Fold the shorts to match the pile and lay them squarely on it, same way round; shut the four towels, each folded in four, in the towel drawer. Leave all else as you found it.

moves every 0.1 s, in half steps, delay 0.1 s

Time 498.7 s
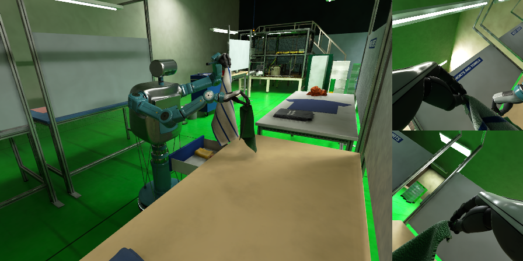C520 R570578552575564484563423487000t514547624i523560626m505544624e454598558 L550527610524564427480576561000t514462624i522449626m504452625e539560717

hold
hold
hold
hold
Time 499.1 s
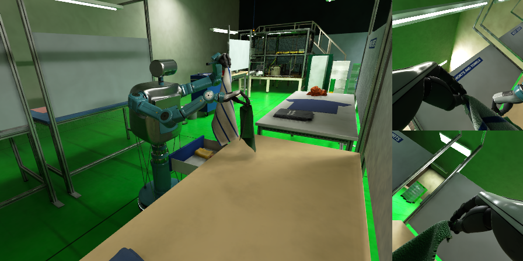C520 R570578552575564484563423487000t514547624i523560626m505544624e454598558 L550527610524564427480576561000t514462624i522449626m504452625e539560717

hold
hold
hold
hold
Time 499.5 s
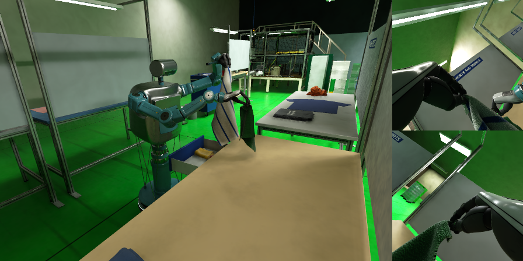C520 R570578552575564484563423487000t514547624i523560626m505544624e454598558 L550527610524564427480576561000t514462624i522449626m504452625e539560717

hold
hold
hold
hold
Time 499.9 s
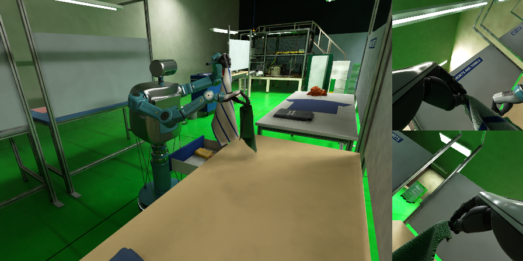C520 R570578552575564484563423487000t514547624i523560626m505544624e454598558 L550527610524564427480576561000t514462624i522449626m504452625e539560717

hold
hold
hold
hold
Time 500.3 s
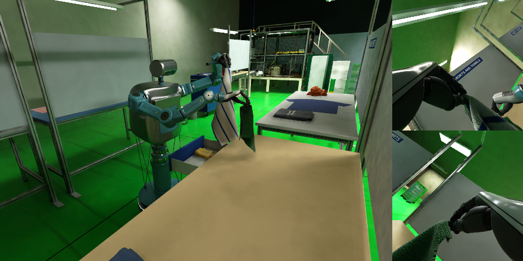C520 R570578552575564484563423487000t514547624i523560626m505544624e454598558 L550527610524564427480576561000t514462624i522449626m504452625e539560717

hold
hold
hold
hold
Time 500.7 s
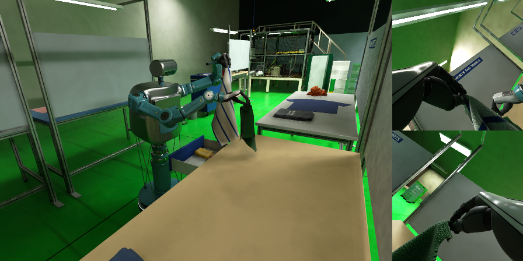C520 R570578552575564484563423487000t514547624i523560626m505544624e454598558 L550527610524564427480576561000t514462624i522449626m504452625e539560717

hold
hold
hold
hold
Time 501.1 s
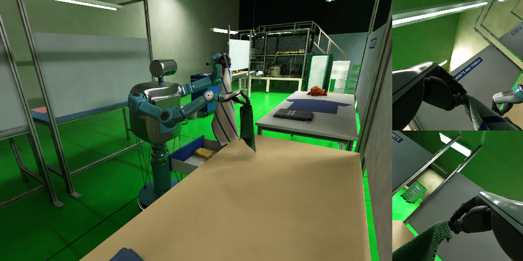C520 R570578552575564484563423487000t514547624i523560626m505544624e454598558 L550527610524564427480576561000t514462624i522449626m504452625e539560717

hold
hold
hold
hold
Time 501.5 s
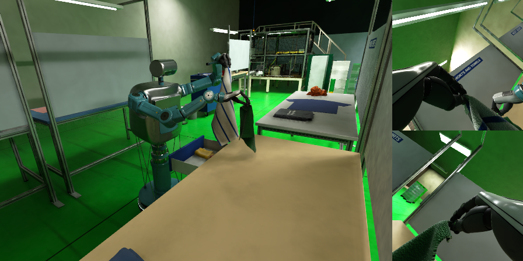C520 R570578552575564484563423487000t514547624i523560626m505544624e454598558 L550527610524564427480576561000t514462624i522449626m504452625e539560717

hold
hold
hold
hold
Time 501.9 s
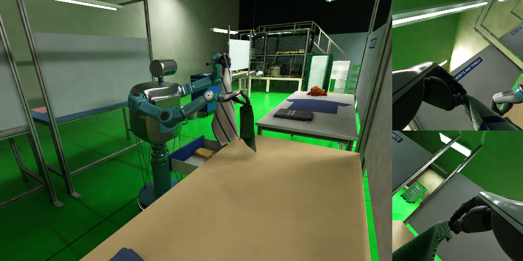C520 R570578552575564484563423487000t514547624i523560626m505544624e454598558 L550527610524564427480576561000t514462624i522449626m504452625e539560717

hold
hold
hold
hold
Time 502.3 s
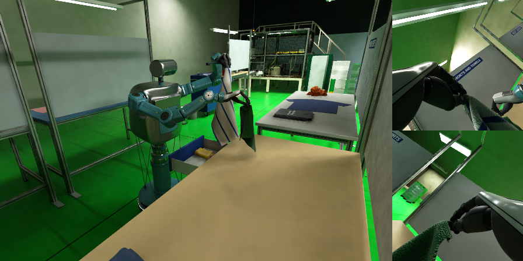C520 R570578552575564484563423487000t514547624i523560626m505544624e454598558 L550527610524564427480576561000t514462624i522449626m504452625e539560717

R500500509501496502500
R501500517501492502500
R500500520499488503500
R500500520500486504500
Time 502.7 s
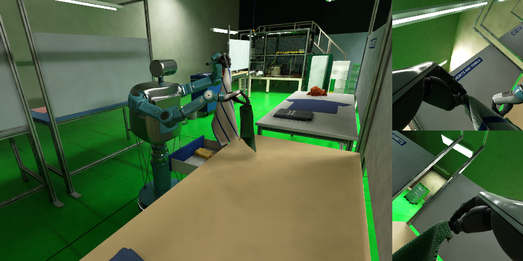C520 R570578554575565487564424489000t514547624i523560626m505544624e454597558 L550527610524564427480576561000t514462624i522449626m504452625e539560717

R499502521500484504500
R498504523502482504500
R494508520502480504500
R493508519501478506500
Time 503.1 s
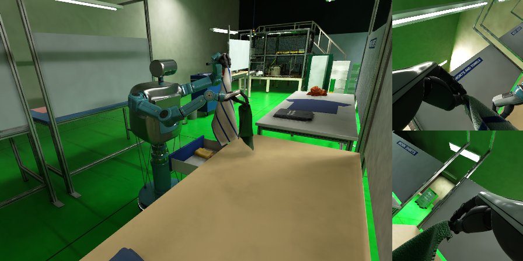C520 R570579559574567497567426497000t514547624i523560626m505544624e453595556 L550527610524564427480576561000t514462624i522449626m504452625e539560717

R492510517501476506500
R492516515499476507500
R486528509499476512500
R480540500498478514500
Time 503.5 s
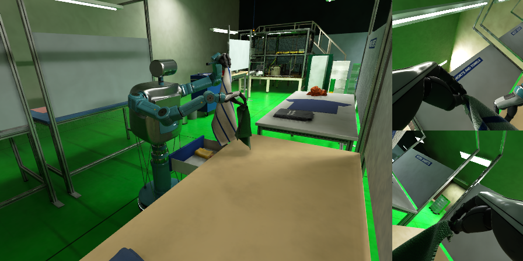C520 R568582563570571508570429509000t515547624i522561626m505544624e452593553 L550527610524564427480576561000t514462624i522449626m504452625e539560717

R475552494498482514500
R473564491498484514500
R471566485497486512500
R472566482497488512500
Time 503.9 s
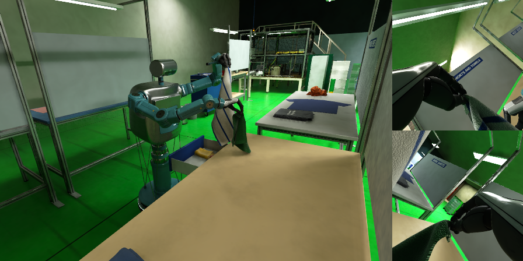C520 R563594562561578515575437520000t515547624i522561626m505544624e449595551 L550527610524564427480576561000t514462624i522449626m504452625e539560717

R472564482499488512500
R472564482499488512500
R470564483497488512500
R467562482495490513500
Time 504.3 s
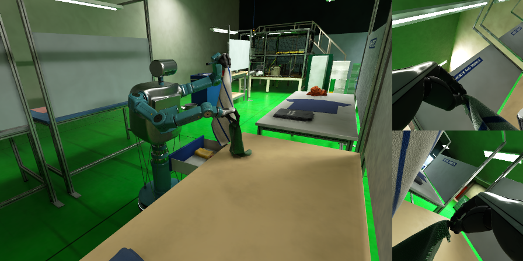C520 R556608558553583519578444528000t515546624i522561626m505544624e445600549 L550527610524564427480576561000t514462624i522449626m504452625e539560717

R467562482495492513500e479512488
R465562483495492513500
R465562481495494513500
R463560482493494514500
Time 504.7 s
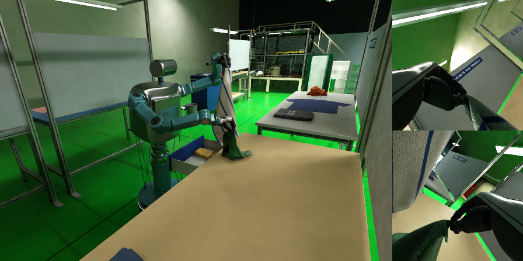C520 R549621555544588519581452535000t515546624i522561626m505544624e441603547 L550527610524564427480576561000t514462624i522449626m504452625e539560717

R462558480493494514500
R462558480494492512500
R461558479494494512500
R460556477495494513500
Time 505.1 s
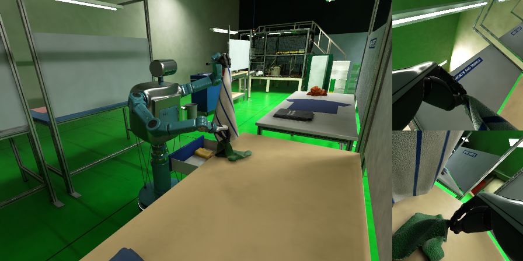C520 R540634550535592517583461541000t515546625i522561626m505544624e437607545 L550527610524564427480576561000t514462624i522449626m504452625e539560717

R458552478493496514500
R458550476493496512500
R460546477494498512500
R463544478494498512500
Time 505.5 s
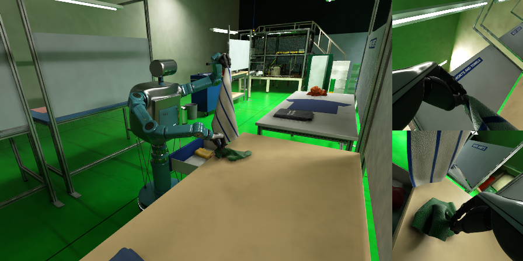C520 R531645545526596513585471545000t515546625i522561626m505544624e432610543 L550527610524564427480576561000t514462624i522449626m504452625e539560717

R466538481495498509500
R468532480495498509500
R472528482495498509500
R474524483497498508500
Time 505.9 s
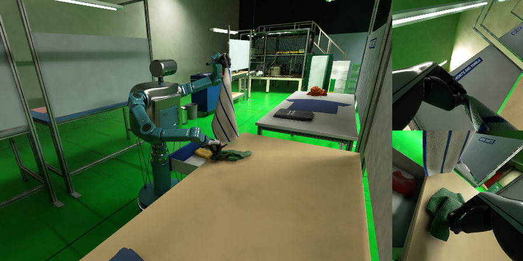C520 R524653541519598510586478547000t515546625i522561626m505544624e428612542 L550527610524564427480576561000t514462624i522449626m504452625e539560717

R478522486498498505500
R481516489497500504500
R488510494
R496504497
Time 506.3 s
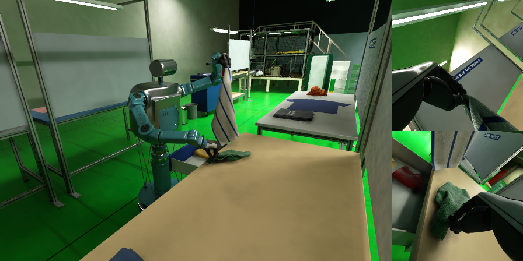C520 R519657538515598509586482548000t515546625i522560626m505544624e426613541 L550527610524564427480576561000t514462624i522449626m504452625e539560717

hold
hold
Rt505536480i497472487m501490494 L498494501500504496500
Rt504522489i498483493m500501499 L497488499500508491500
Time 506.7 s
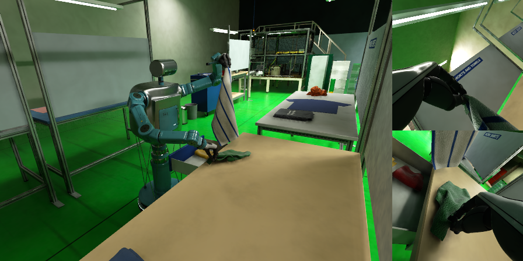C520 R519657538515598509586482548000t515546625i522560626m505544624e425613541 L550527610524564427481576562000t514462624i522449626m504452625e539560717

Rt501492499i499503499m499523504 L496484500501512488500
Rt500471500i499518499m499536503 L496484500502512486500
Rt501469501i499521500m499529503 L496482500501514484500
R500496500t500473500i499517500m501515498 L496482500502516481500
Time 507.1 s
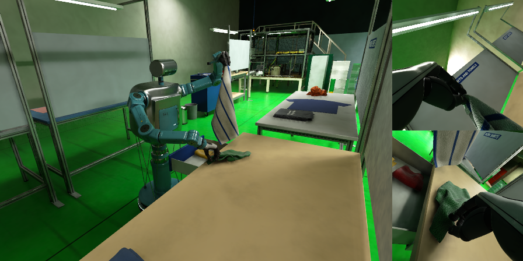C520 R519657538515598509586482548025t515531625i522570625m503570627e425613541 L549524610524563426493577564000t514462624i522449626m504452625e539559716

R500484500t500488499i500506500m501506498e498488492 L496486500502516481500
R501470497 L493490499501518479500
R501460497t500499500i500499500 L493492499502518477500
R499454498 L493492499503520474500
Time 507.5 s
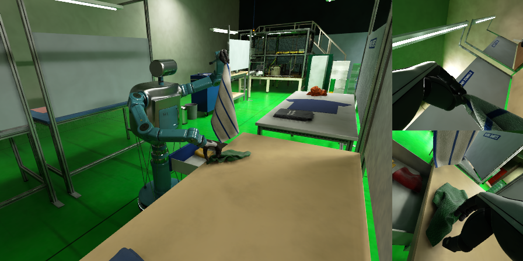C520 R519653537515598508586482548053t515513624i521581625m504580625e425611540 L548521610523561424512576564000t514462624i522449626m504452625e539559714

R496450495501498497500t500501500 L493494499505520473500
R490446494504498494500 L490494498504522471500
R479444497508498489500 L490494498504522471500
R466442498510498484500 L492496497504522471500
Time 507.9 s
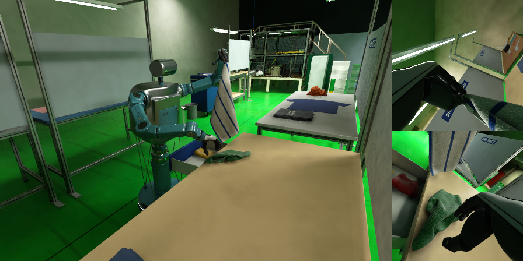C520 R518642537518598510585479548052t515513624i521580625m504580625e423608538 L546520610523558422537569563000t514462624i522449626m504452625e540560710

R453444498511496481500 L490496498503522470500
R446446499511496481500 L490496498503522470500
R447458501514500482500 L492496497506520471500
R454472502519504484500e437508492 L492498497506520471500
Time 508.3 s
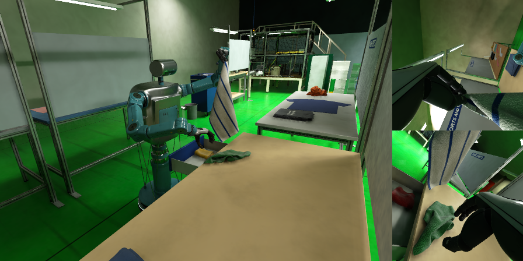C520 R509630537531593518580464547052t515513624i521580625m504580625e412608534 L544519609523556420560557557000t515462624i522449626m504452625e541560704

R466486503523510493500 L492498497504522471500
R475492503527516501500 L492498497504522471500
R480498505526518503500 L493498499504520471500
R480498505526518503500 L491498500503520470500
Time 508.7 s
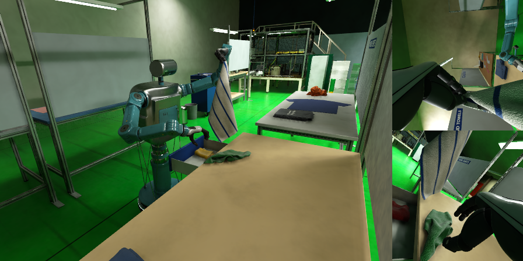C520 R502627538537588530583454533052t515513624i521580625m504580625e400610533 L543519608522554419578540548000t515462624i522449626m505452625e541558698

R480498505526518503500 L492500497505518469500
R480498505527518505500 L492500497505518469500
R482500504527520505500 L493498499505518469500
R482500504526520503500 L493500499505518469500e489474485
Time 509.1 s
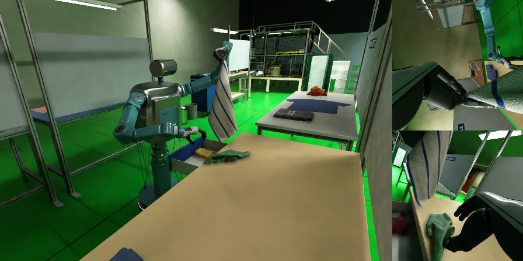C520 R498626539539582542587453513052t515513624i521580625m504580625e393611534 L541518608523551417591520537000t515462624i522449626m505452625e539554693

R482500504526518503500 L492500497505518469500
R482500504526518503500 L493500499505518469500
R484500503526518503500 L495500498505518469500
R486500502526518503500 L495498498505518469500
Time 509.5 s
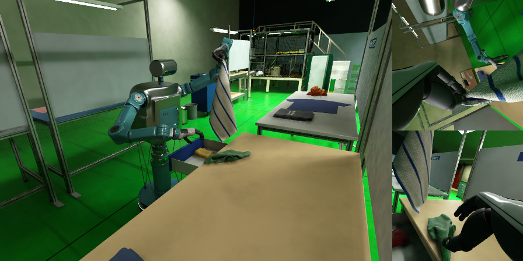C520 R494626540543575551589454491052t515513624i521580625m504580625e385612534 L540518608523549416597497524000t515462624i522449626m505452625e537549689

R486500504527518505500 L493500499505518469500
R486500504527518505500 L493500499505518469500
R486502504526520503500 L495500498504516471500
R488502503526520503500 L495498498504516471500
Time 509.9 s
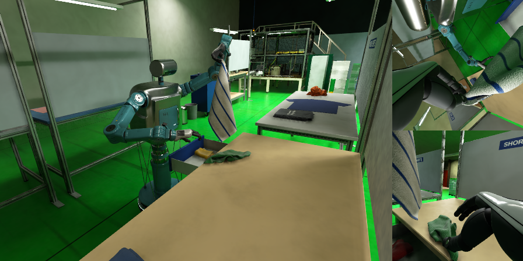C520 R492625541549565558587461471052t515513624i521580625m504580625e379610535 L538518607522547415596474511000t516462624i522449626m505452625e534544685

R488502503526518503500 L495500498505514473500
R490500502526518503500 L495500498504514476500
R491500504526518503500 L496500500503512479500
R493502503527518505500 L496500500504512480500
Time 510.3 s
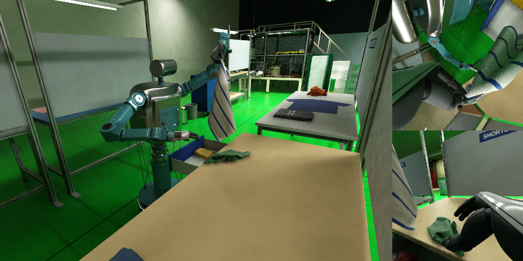C520 R490625542556555562583471452052t515513624i521580625m504580625e373608536 L537518607522545414590457500000t516462624i522449626m505452625e531540682

R493502503524518504500 L497500499502510481500
R494502501523518502500 L497500499501510484500
R494502501521516503500 L498500501502508486500
R495500503520514504500 L497498499501506488500
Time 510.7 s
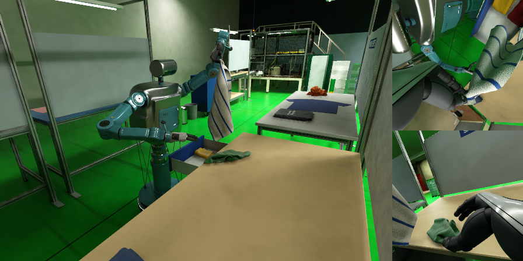C520 R489625543562545564576483438052t515513624i521580625m504580625e369604535 L537518607521544413584446492000t516462624i522449626m505452625e530538680

R496500502519512502500 L497498499501504493500
R498502501517512503500
R498502501515512504500
R498500501514510502500
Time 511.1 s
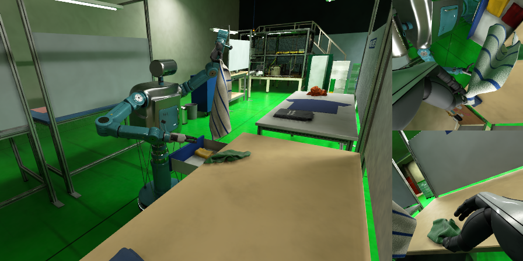C520 R488625543568538563570494429052t515513624i521580625m504580625e368597534 L536518607520544413581442490000t516462624i522449626m505452625e529537680

R499502503512508503500e495510504 L500500500
R500502500510508502500
hold
hold
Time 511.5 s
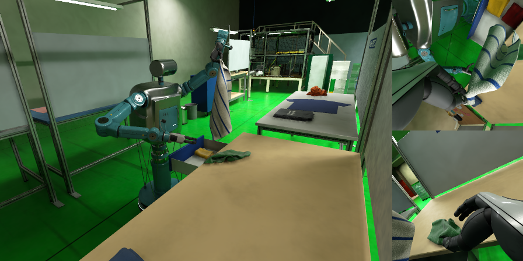C520 R488626543570535562566500425052t515513624i521580625m504580625e367599535 L536518607520544413581442490000t516462624i522449626m505452625e529537680

hold
hold
hold
hold
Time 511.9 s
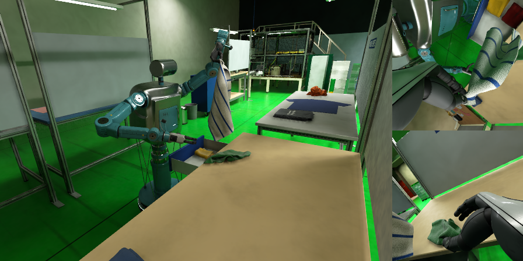C520 R488625543570535562566500425052t515513624i521580625m504580625e367600535 L536518607520544413581442490000t516462624i522449626m505452625e529537680

hold
hold
hold
hold
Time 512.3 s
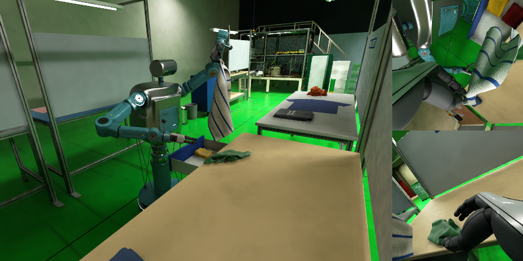C520 R488625543570535562566500425052t515513624i521580625m504580625e367600535 L536518607520544413581442490000t516462624i522449626m505452625e529537680

hold
hold
hold
hold
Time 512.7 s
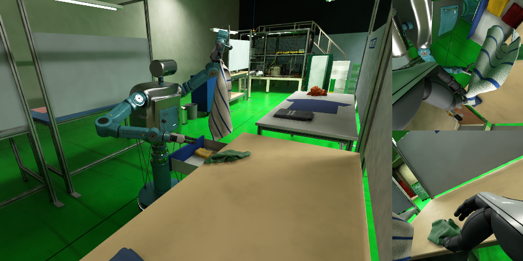C520 R488625543570535562566500425052t515513624i521580625m504580625e367600535 L536518607520544413581442490000t516462624i522449626m505452625e529537680

hold
hold
hold
hold
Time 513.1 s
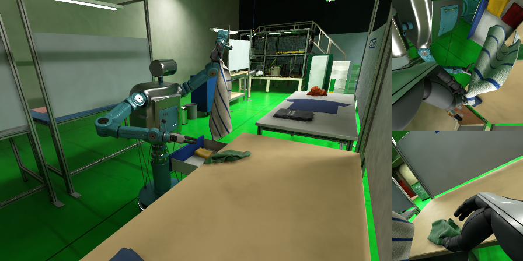C520 R488625543570535562566500425052t515513624i521580625m504580625e367600535 L536518607520544413581442490000t516462624i522449626m505452625e529537680

hold
hold
hold
hold
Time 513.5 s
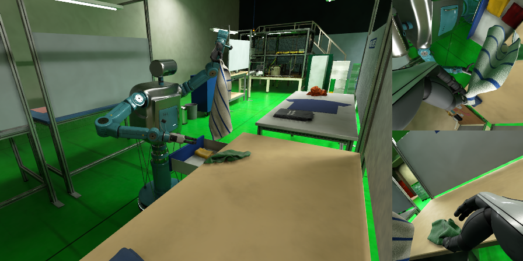C520 R488625543570535562566500425052t515513624i521580625m504580625e367600535 L536518607520544413581442490000t516462624i522449626m505452625e529537680

hold
hold
hold
hold
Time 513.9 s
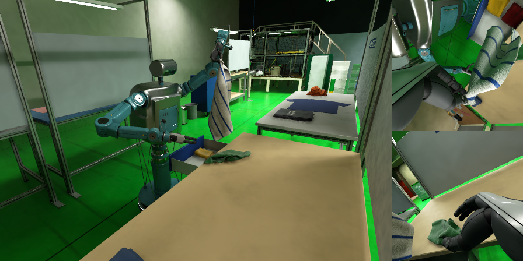C520 R488625543570535562566500425052t515513624i521580625m504580625e367600535 L536518607520544413581442490000t516462624i522449626m505452625e529537680

hold
hold
hold
hold
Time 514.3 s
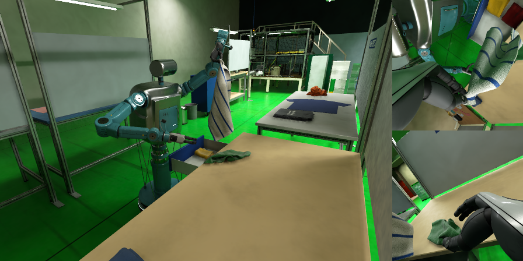C520 R488625543570535562566500425052t515513624i521580625m504580625e367600535 L536518607520544413581442490000t516462624i522449626m505452625e529537680

hold
hold
hold
hold
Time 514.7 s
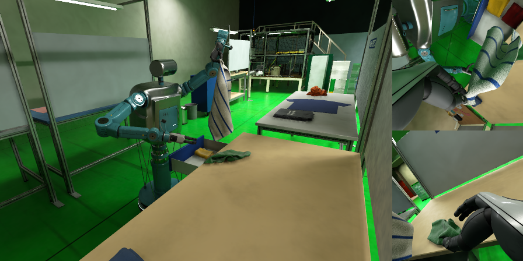C520 R488625543570535562566500425052t515513624i521580625m504580625e367600535 L536518607520544413581442490000t516462624i522449626m505452625e529537680

hold
hold
hold
hold
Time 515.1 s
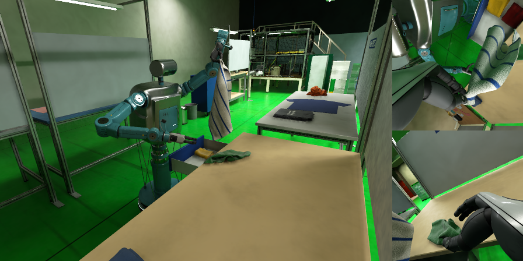C520 R488625543570535562566500425052t515513624i521580625m504580625e367600535 L536518607520544413581442490000t516462624i522449626m505452625e529537680

hold
hold
hold
hold
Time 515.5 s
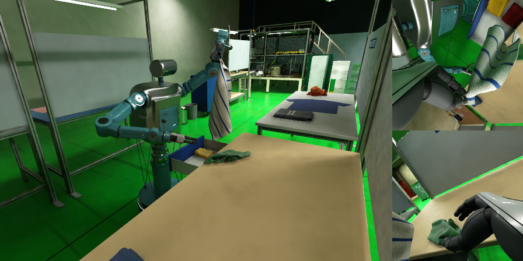C520 R488625543570535562566500425052t515513624i521580625m504580625e367600535 L536518607520544413581442490000t516462624i522449626m505452625e529537680

hold
hold
hold
hold
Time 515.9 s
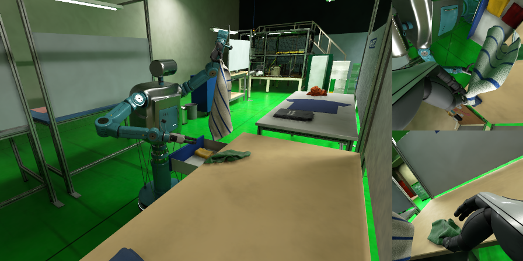C520 R488625543570535562566500425052t515513624i521580625m504580625e367600535 L536518607520544413581442490000t516462624i522449626m505452625e529537680

hold
hold
hold
hold
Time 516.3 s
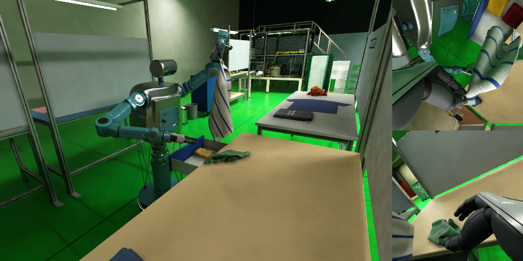C520 R488625543570535562566500425052t515513624i521580625m504580625e367600535 L536518607520544413581442490000t516462624i522449626m505452625e529537680

hold
hold
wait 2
R500498500498498501500t500504500i500496500m500496500 L501500502498498505500
R500498500494496501500t500509499i500494499m500497499 L501500502498494510500
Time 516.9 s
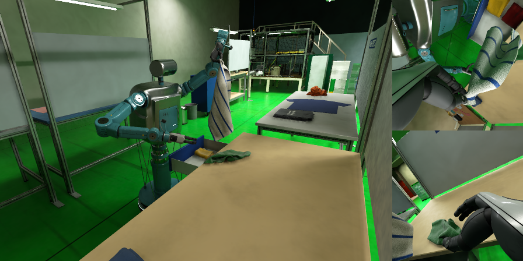C520 R488625543570535562566500425052t515513624i521580625m504580625e367600535 L536518607520544413581442490000t516462624i522449626m505452625e529537680

R500496500491496500500t500502500i500498500m500498500 L503500501497492512500
R500496500489494501500t500507500i500495500m500497500 L503500501495490513500
R500496500489494501500t500498500i500500501m500499500 L503500501496488515500
R502496499487494502500t500498500e507478492 L504500503495488518500
